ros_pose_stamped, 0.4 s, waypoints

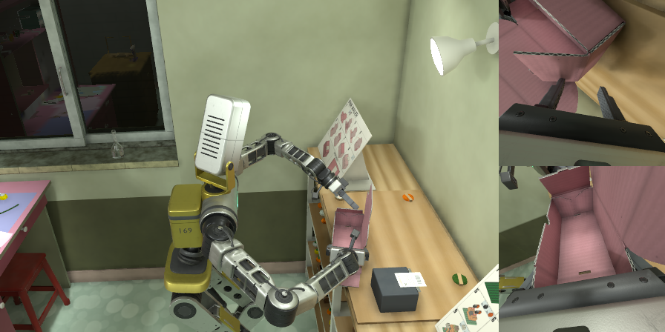R 491 -89 34, 21 86 -47, 97 -23 0, 110. L 552 91 89, 65 -51 -56, 17 82 -55, 62. Base. Camera 169 -1349 1121, -1 87 -50, 100 -2 -4
right_pose: {position: {x: 0.4909, y: -0.0894, z: 0.0336}, orientation: {x: -0.672, y: -0.530, z: -0.406, w: 0.321}}
right_gripper: {position: 0.1100}
left_pose: {position: {x: 0.5522, y: 0.0911, z: 0.0889}, orientation: {x: -0.026, y: 0.882, z: -0.302, w: 0.360}}
left_gripper: {position: 0.0620}
base: {forward: 0.0000, left: 0.0000, turn_left: 0.000}

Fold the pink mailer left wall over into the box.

right_pose: {position: {x: 0.4908, y: -0.0888, z: 0.0338}, orientation: {x: -0.671, y: -0.532, z: -0.406, w: 0.320}}
right_gripper: {position: 0.1098}
left_pose: {position: {x: 0.5452, y: 0.0589, z: 0.0838}, orientation: {x: 0.035, y: 0.905, z: -0.180, w: 0.385}}
left_gripper: {position: 0.0491}
